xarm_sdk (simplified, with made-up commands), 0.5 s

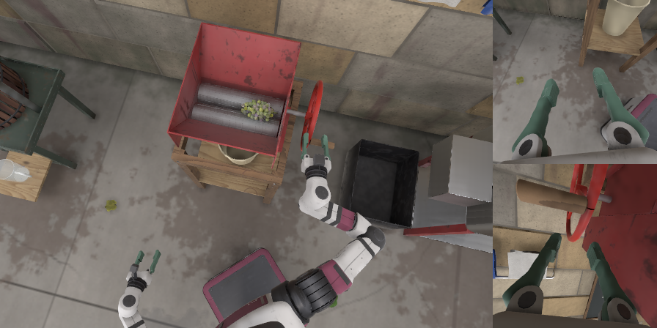R 438 -496 895, 78 -57 -27, 60 79 8, 46. L 440 244 568, 62 -51 -60, -46 -85 25, 60. Camera 268 -126 1916, 21 -12 -97, -53 -85 -1
right.set_servo_cartesian([438.3, -495.5, 894.9, 164.2, 73.8, 127.4])
right.set_gripper_position(393)
left.set_servo_cartesian([439.6, 243.6, 568.3, 157.0, -49.4, -10.6])
left.set_gripper_position(510)

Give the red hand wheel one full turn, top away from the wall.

right.set_servo_cartesian([477.4, -517.1, 926.9, 170.3, 55.9, 130.4])
